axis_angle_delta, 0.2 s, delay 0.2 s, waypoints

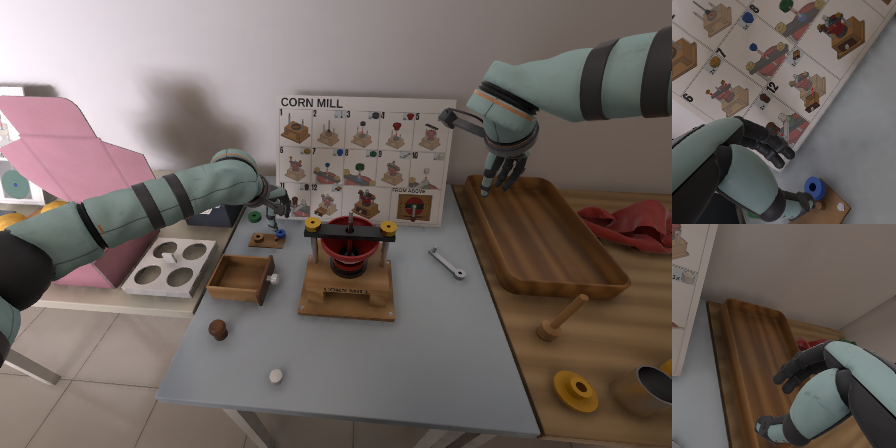R 601 -277 202, 0 0 -100, 54 -84 0, 34, tips 13 16 104, 20 63 105, 5 63 105. L 664 138 62, 0 1 -100, -96 26 0, 37, tips 13 -15 105, 20 -64 106, 5 -65 105. Base. Camera 181 1 502, 73 1 -68, 1 -100 0

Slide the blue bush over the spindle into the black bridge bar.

right position: 0.0 -0.1 0.0; rotation: 0.47 -0.22 -0.86 0.5; thumb: 0.0 0.1 0.0; index: -0.1 0.0 0.0; middle: 0.0 0.0 0.0
left position: 0.1 -0.1 0.0; rotation: 0.03 -0.79 -0.61 0.6; gripper: 3.7; thumb: 0.0 0.0 0.0; index: 0.0 -0.1 0.0; middle: 0.0 -0.1 0.0
base: -0.1 -0.1 0.0
